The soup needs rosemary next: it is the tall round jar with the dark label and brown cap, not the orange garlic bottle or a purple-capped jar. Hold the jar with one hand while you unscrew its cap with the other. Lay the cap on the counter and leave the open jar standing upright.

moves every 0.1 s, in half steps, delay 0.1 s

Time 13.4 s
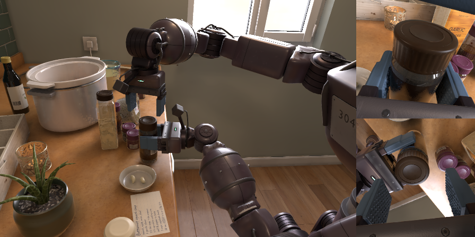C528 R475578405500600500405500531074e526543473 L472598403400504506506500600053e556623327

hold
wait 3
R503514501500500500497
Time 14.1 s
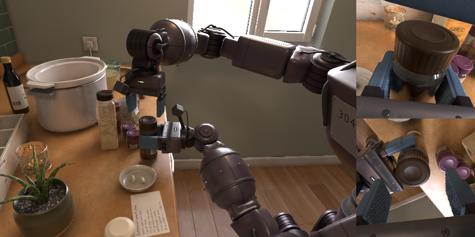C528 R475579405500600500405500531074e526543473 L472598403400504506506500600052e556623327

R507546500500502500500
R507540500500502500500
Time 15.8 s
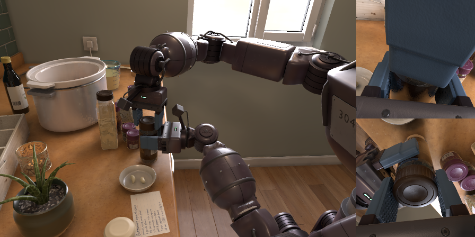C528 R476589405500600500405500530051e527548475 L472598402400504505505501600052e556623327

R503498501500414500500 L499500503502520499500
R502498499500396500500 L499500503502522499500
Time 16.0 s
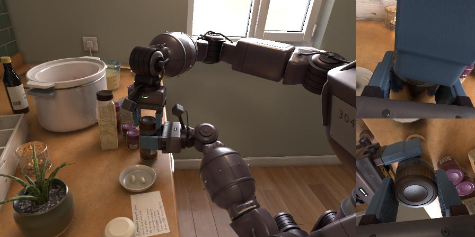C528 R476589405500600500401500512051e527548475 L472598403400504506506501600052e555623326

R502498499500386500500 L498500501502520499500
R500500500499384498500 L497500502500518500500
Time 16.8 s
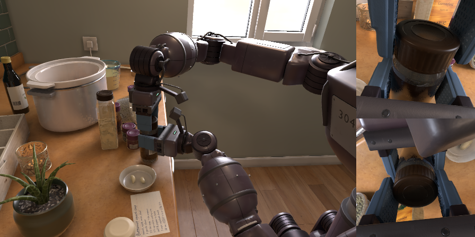C528 R476588405499600500486500401051e527549475 L473598404405503532532501595052e553622315

R503500501499386498500 L496502500502516499500
R501498502499386498500 L496502500502516499500
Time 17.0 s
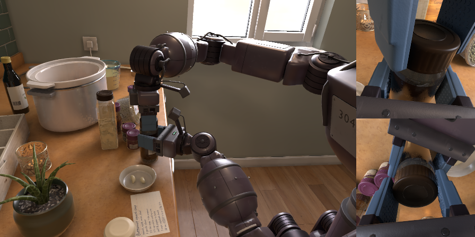C528 R476588405499600500525500403051e527549475 L473598404407504537537501593052e553622313

R501498502500384500500 L496502498502516499500
R502498503500386500500 L497500499502516499500
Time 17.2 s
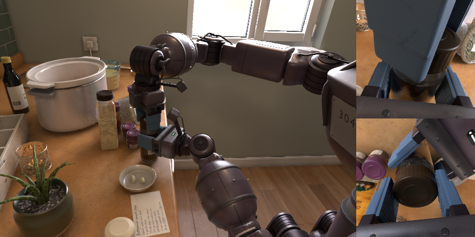C528 R476588405499600500561500421051e526550475 L473598405410504543543501590052e552621311

R502498503500386500500 L499502498502516499500e486482469
R502498503502386499500 L499502498502518499500e478472464
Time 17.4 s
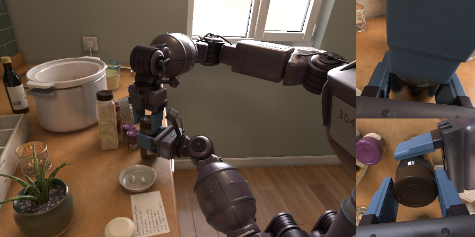C528 R476588405499600500587501451051e527550475 L473598405412504548548501588052e550619308

R501498502502386499500 L499502498502518499500e471462459
R499498503502386499500 L500502500502516499500e461444456
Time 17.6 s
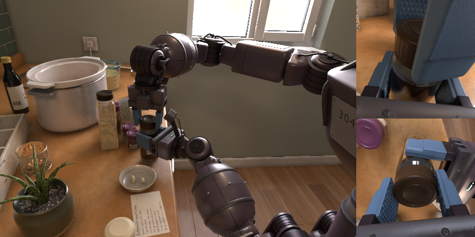C528 R477588405499600499599501488051e527551475 L473598405415504553553501585052e548617305

R500498504500386500500 L500502500502516499500e455428452
R499498503500386500500 L499502498500516500500e462434460
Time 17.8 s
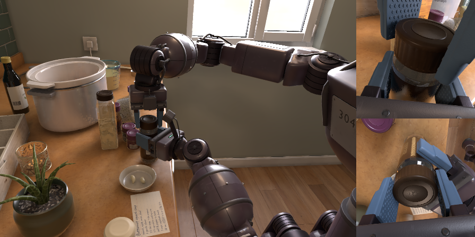C528 R477588405500600500596500528051e526551475 L473598406418504558558500582052e545612301

R499498503500384500500 L501504497500518500500e476452468
R498498501500384500500 L501504497502518499500e484464474
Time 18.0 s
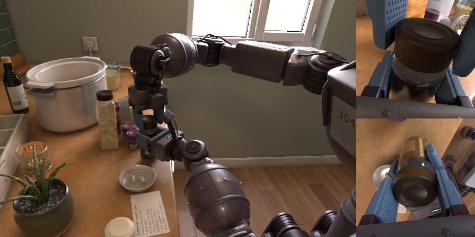C528 R477588405500600500578501563051e527551475 L473598406422504562562501578052e540604297

R499496503500386500500 L502504499500516500500
R499496503500386500500 L502504499500516500500e491476482
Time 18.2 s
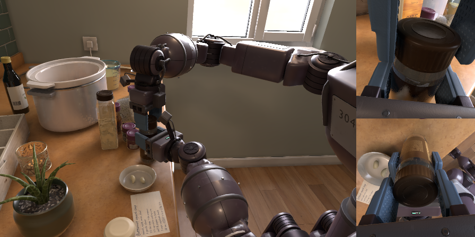C528 R477588405500600500546500589051e527551475 L473598406426504567567500574052e538600294

R499494503500386500500 L502504499500516500500
R498494501500386500500 L502504499500514500500e493480485
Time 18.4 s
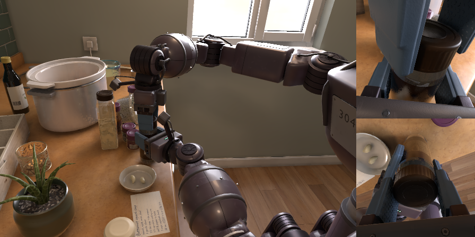C528 R477588405500600500508500600051e527551475 L473597406430504571571501570052e537598293

R498492501500390500500 L503504498502510499500
R500490500500404500500 L502504499500506500500
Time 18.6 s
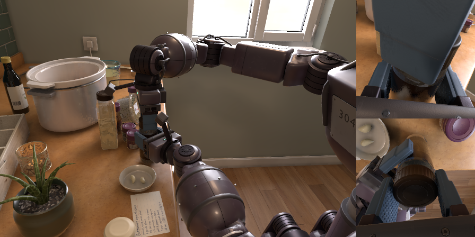C528 R477588405500600500469500595051e527552475 L473597406433504575575501567052e536595291

R500492500500424500500
R500500500500456500500
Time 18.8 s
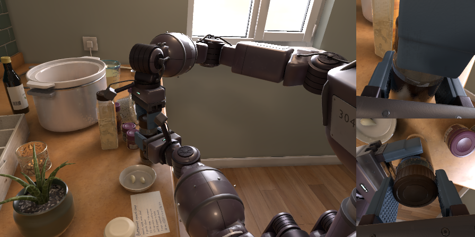C528 R477587405500600500438500578051e526551475 L473597406435503576576500565052e536595291

hold
hold
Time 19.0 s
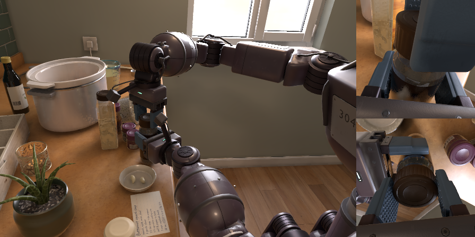C528 R477587405500600500424500565051e526551475 L473597406435503576576500565052e536595291

hold
R500486500
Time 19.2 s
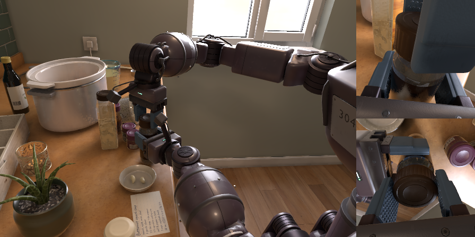C528 R477587405500600500424500565051e526552474 L473597406435503576576500565052e536595291

R500472500e500478500
R500460500
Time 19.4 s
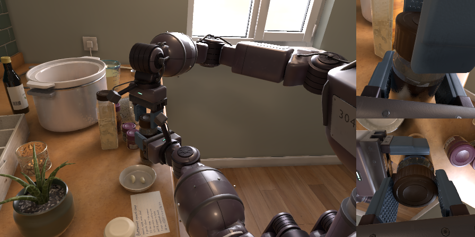C528 R477586405500600500424500565051e526551474 L473597406435503576576500565052e536595291

R499460503
R498472520500506500500
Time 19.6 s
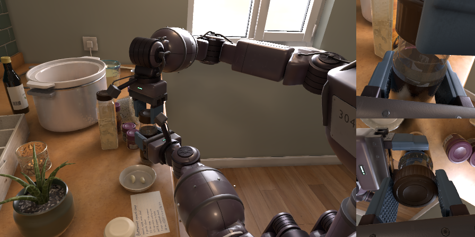C528 R477582405500600500424500565051e526548474 L473597406435503576576500565052e536595291

R498484543500512500500
R496498568500518500500 L500504500
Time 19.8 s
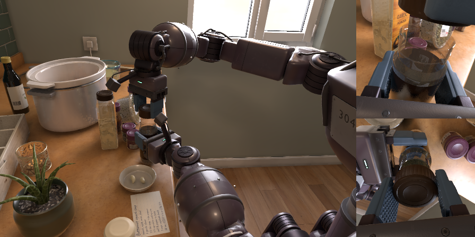C528 R477579406500600500425500566051e527547475 L473597406435503576576500565052e536595291

R496508582500522500500
R495528585500526500500
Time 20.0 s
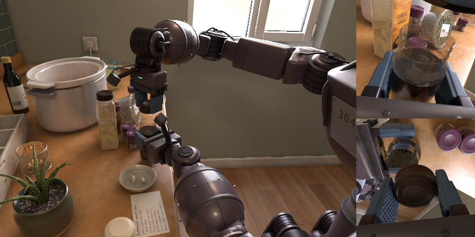C528 R476578413500600500429500570051e529546479 L473597406435503576576500565052e536595291

R497546584500528500500
R497566572500528500500
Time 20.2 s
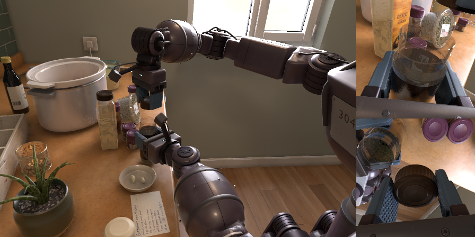C528 R476580422500600500436500576051e533547485 L473597406435503576576500565052e536595291

R496580563500526500500
R497590553502526499500
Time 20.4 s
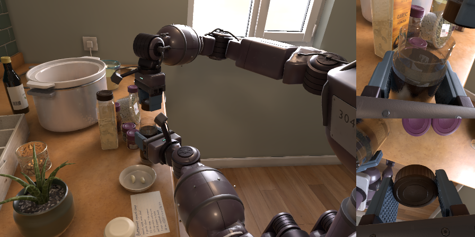C528 R476587430500600500444500583051e537549490 L473597406435503576576500565052e536595291

R497592549500526500500 L500504500
R498590539500522500500
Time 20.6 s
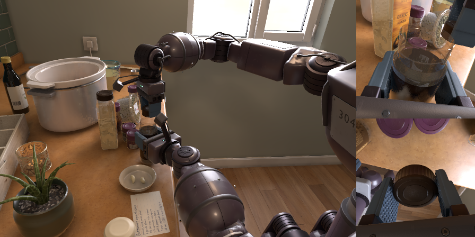C528 R476596435500600500451500587051e539552493 L473597406435503576576500565052e536595291

R499586529500520500500
R498570515500514500500
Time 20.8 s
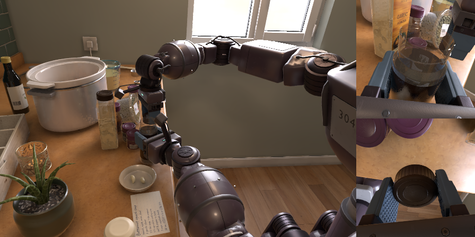C528 R476605440500600500459500591051e541556495 L473597406435503576576500565052e536595291

R499554505500510500500
R500536500
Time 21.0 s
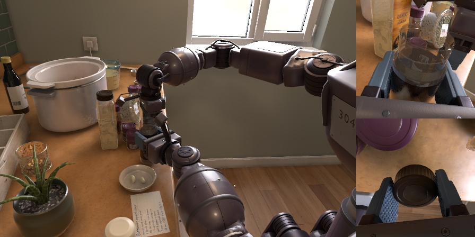C528 R475613442500600500464500593051e542559495 L473597406435503576576500565052e536595291

R502526499e499504498
hold
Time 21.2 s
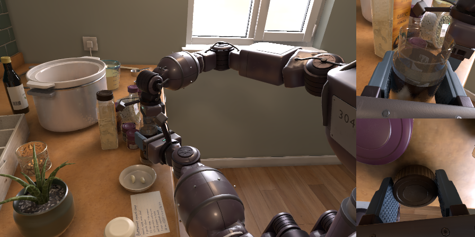C528 R476617442501600500466500594051e542561495 L473597406435503576576500565052e536595291

R498502501
hold
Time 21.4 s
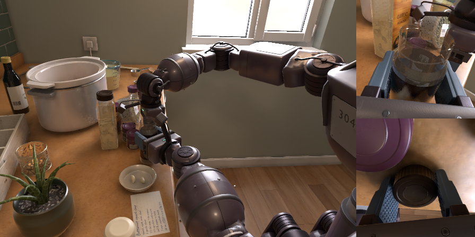C528 R476618442500600500466500594051e542561495 L473597406435503576576500565052e536595291

hold
L500500500500500500500
hold
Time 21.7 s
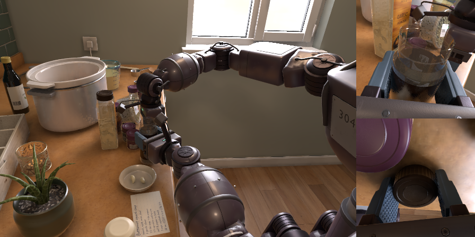C528 R475618442500600500466500594051e542561495 L474597406435503576576500565052e536595291

hold
hold
R500502500500500500517 L500500500500500500524
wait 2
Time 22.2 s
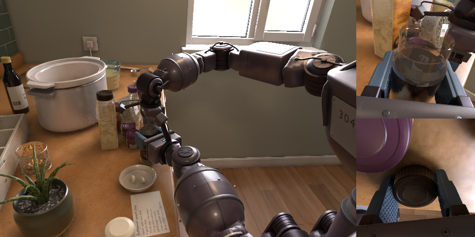C528 R475618442500600500466500594051e542561495 L474597406435503576576500565052e536595291

hold
hold
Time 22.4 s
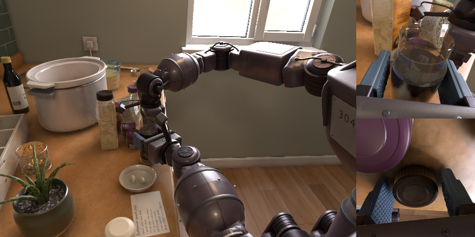C528 R475619442500600500466500594068e542561495 L474597406435503576576500565071e536595291

hold
R500498500
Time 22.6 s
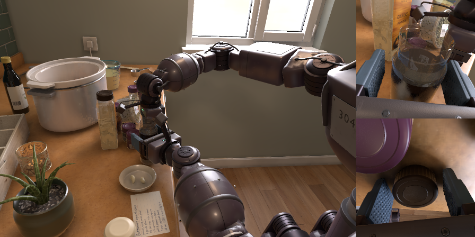C528 R475619442500600500466500594068e542561495 L474597406435503576576500565076e536595291

R500478500 L512502486e500492481
R502454499499500503500 L527502467e503484458
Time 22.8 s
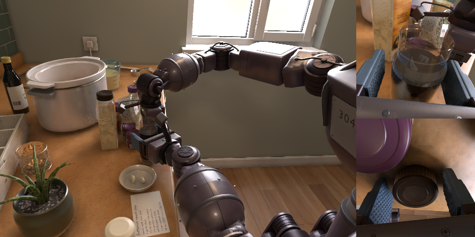C528 R475619442500600500466500594068e542561495 L474597406435503576576500565076e536595291

R511432498500500507500 L543498448e507472438
R521424497502500511504 L553494440499500498504e510464428
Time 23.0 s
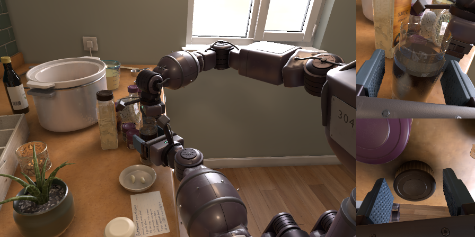C528 R475614442500600500466500594068e542559496 L476598403435503576576500565076e536593287

R537426499502500520500 L561490438e508450425
R551434495502500527507 L567486441500500500507e512452427
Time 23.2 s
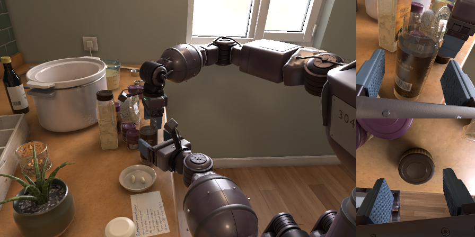C528 R477606442496600500466498594068e544555498 L481597397435504576576500565076e537590280

R556446496503500531500 L567480448
R552454497503500528508 L560476459500502500510
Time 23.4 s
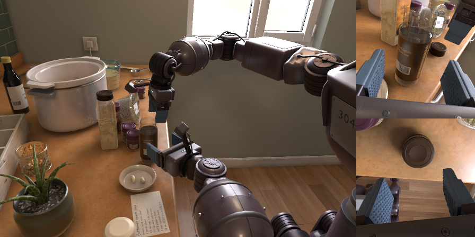C528 R482600441487599501466494594068e549550502 L488596391435504576576500565076e538585272

R542466496502500522500 L548480471
R531474497501500518500 L536484478
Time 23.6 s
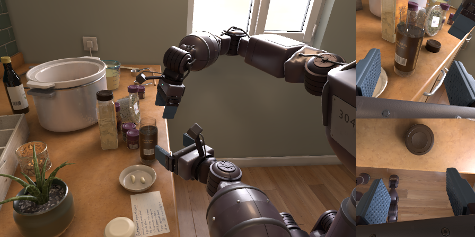C528 R488594441476597503467489594076e554547505 L494593386435504576576501565086e540582267

R518486499 L521490488
R507494500500500504500 L509496495
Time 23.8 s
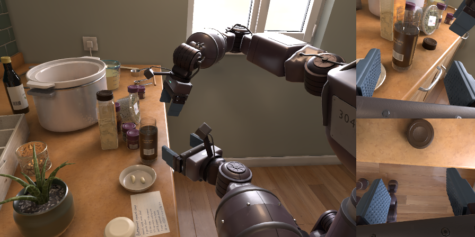C528 R491592440469595503468487594076e557545507 L498592384436504577577500564086e542581264

R500500500
hold
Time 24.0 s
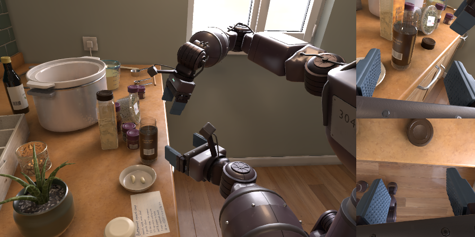C528 R492591440468595503468486594076e558544508 L500591383436504577577500564086e542580263

hold
hold
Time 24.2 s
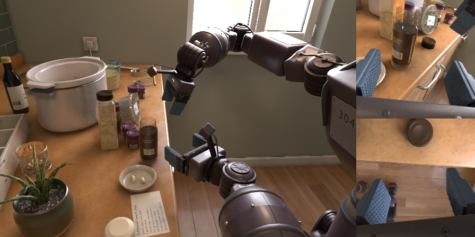C528 R492591440468595503468486594076e558544508 L499591383436504577577500564086e542581263

hold
hold
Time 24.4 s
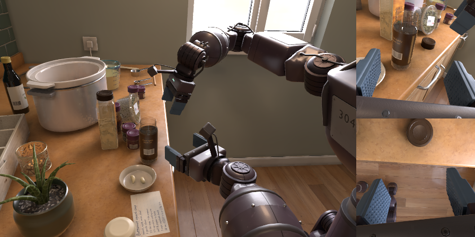C528 R492591440467595503468486594076e558544508 L500591383436504577577501564086e542580263

hold
hold
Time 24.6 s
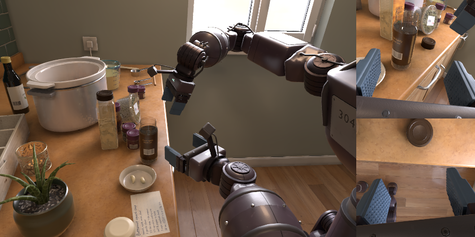C528 R492591440468595503468486594076e558544508 L500591383436504577577500564086e542581263

hold
hold
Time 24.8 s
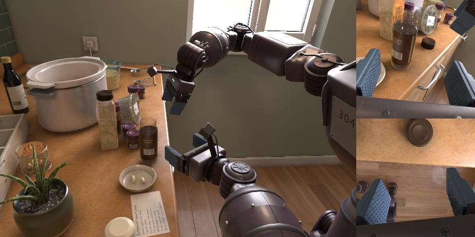C528 R492591440468595503468486594076e558544508 L500591383436504577577500564086e542580263

hold
hold
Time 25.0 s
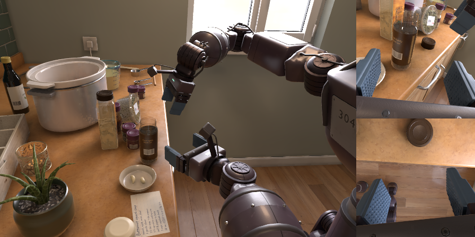C528 R492591440468595503468486594076e558544508 L500591383436504577577500564086e542581263

done
